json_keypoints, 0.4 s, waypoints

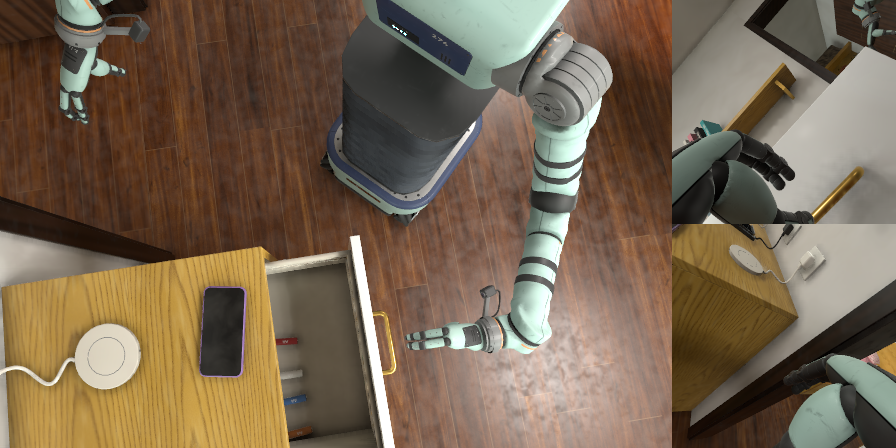R 537 -363 273, 0 0 -100, 100 0 0, 81, tips 13 -10 103, 18 89 104, 3 90 105. L 547 302 104, 61 -62 -50, -35 35 -87, 31, tips 12 -18 104, 18 -61 106, 4 -62 105. Camera 587 145 1056, -13 -9 -99, -59 81 0
{"right": {"points": [536.9, -363.3, 393.4, 486.3, -363.2, 273.5, 586.9, -363.3, 273.3], "thumb": [12.6, -10.3, 103.3], "index": [17.8, 89.0, 104.3], "middle": [3.4, 89.6, 105.3]}, "left": {"points": [473.4, 375.5, 163.7, 538.0, 310.6, 82.0, 555.9, 292.6, 126.5], "thumb": [12.4, -17.6, 104.0], "index": [17.7, -61.2, 105.6], "middle": [3.5, -61.6, 105.0]}}

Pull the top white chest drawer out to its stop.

{"right": {"points": [536.7, -363.3, 393.4, 486.3, -363.3, 273.4, 586.9, -363.3, 273.3]}, "left": {"points": [482.7, 365.9, 156.3, 548.2, 300.0, 77.0, 564.2, 283.9, 116.8], "thumb": [12.4, -20.6, 104.1], "index": [17.7, -56.2, 104.6], "middle": [3.5, -58.6, 105.0]}}
